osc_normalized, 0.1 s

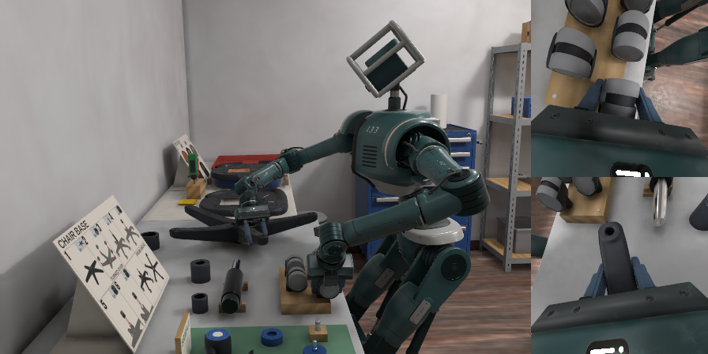R 471 -31 808, -10 68 -73, 99 16 1, 42. L 338 332 792, -8 -56 -82, -99 15 -1, 56. Base. Camera 647 1493 1326, -13 -97 -20, -99 14 -3

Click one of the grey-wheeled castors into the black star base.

[0.012, -0.018, -0.001, 0.000, 0.000, 0.000, 0.41, -0.004, 0.001, 0.090, 0.000, 0.000, 0.000, 0.16, 0.000, 0.000, 0.000]
